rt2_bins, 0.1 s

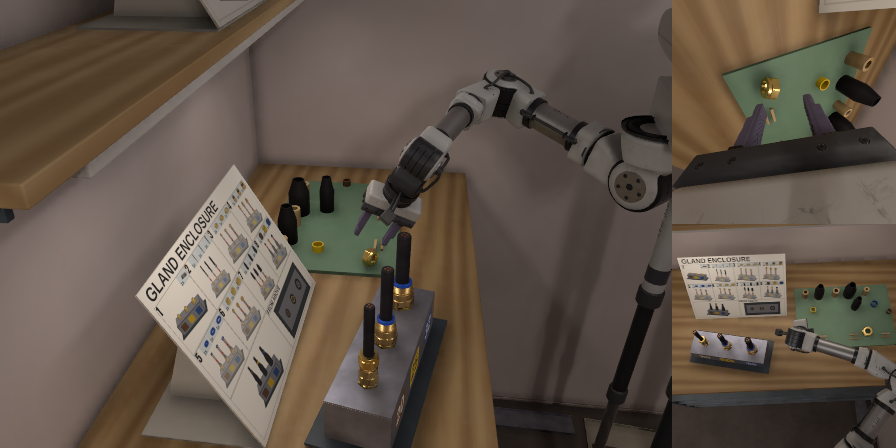R 754 86 87, 43 -19 -88, 90 19 39, 52. Base. Camera 563 1127 708, 22 -84 -49, -97 -24 -1

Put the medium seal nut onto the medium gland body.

0 127 128 126 107 124 151 134 128 128 128
